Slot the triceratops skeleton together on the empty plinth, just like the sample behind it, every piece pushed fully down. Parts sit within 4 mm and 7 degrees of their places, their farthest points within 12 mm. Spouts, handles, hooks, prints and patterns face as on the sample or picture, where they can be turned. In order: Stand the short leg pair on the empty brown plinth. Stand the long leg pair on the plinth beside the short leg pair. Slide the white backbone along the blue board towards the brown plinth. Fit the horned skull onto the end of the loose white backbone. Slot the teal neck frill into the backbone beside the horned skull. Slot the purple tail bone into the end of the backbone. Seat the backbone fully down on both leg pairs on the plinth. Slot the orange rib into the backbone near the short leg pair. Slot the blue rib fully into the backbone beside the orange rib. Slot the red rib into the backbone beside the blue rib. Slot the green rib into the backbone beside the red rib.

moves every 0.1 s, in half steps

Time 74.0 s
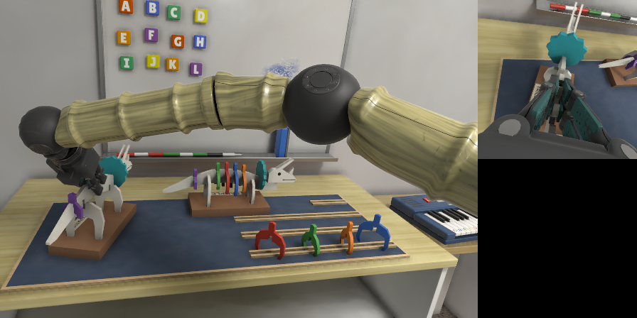C519 R418588441506573568599501490008e529521377

R513532498506500497500
R512530500
R509532500
hold
hold
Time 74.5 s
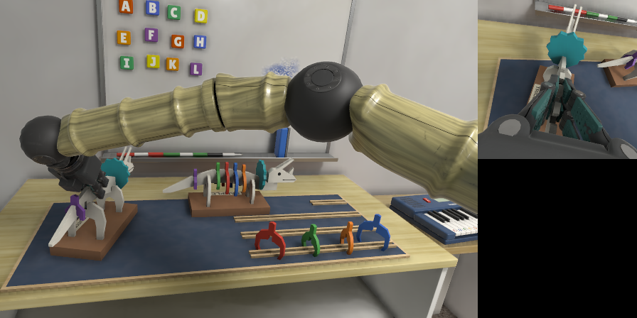C519 R419590441507570571599501490008e529521378

R504522500497500496500
hold
R502522496
R498530492496498498500
R493538487496494498500
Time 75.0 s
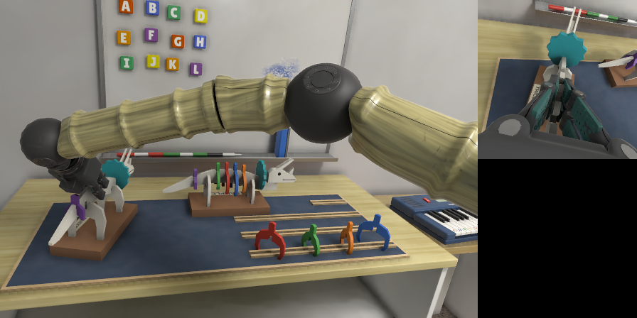C519 R419591441507570571600501490008e529521377

R494536485
R495528488
R496516491
R494504490
R495502493
